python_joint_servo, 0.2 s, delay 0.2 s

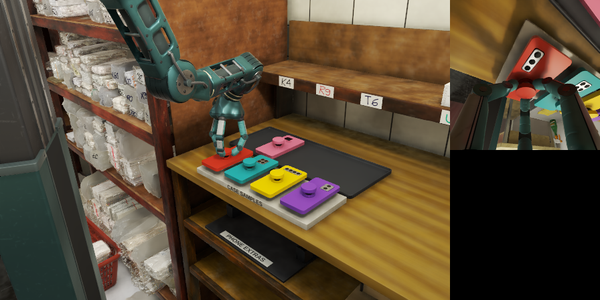R joints -37 17 74 34 -100 106, 316 236 61, -17 -27 -95, 53 -84 15, 30, tips 0 -22 152, 21 12 152, -21 12 152. Torso joints 804. Base. Camera 149 -747 529, 15 89 -42, 98 -19 -6
arm.servo_j([-0.653, 0.288, 1.300, 0.590, -1.753, 1.847])
arm.gripper.move(0.030)
arm.move_thumb(0.000, -0.022, 0.152)
arm.move_index(0.021, 0.012, 0.152)
arm.move_middle(-0.021, 0.012, 0.152)
torso.move(0.804)
base.move(0.000, 0.000, 0.000)

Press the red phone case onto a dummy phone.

arm.servo_j([-0.653, 0.282, 1.326, 0.590, -1.765, 1.856])
arm.gripper.move(0.040)
arm.move_thumb(0.000, -0.029, 0.152)
arm.move_index(0.027, 0.015, 0.152)
arm.move_middle(-0.026, 0.015, 0.152)
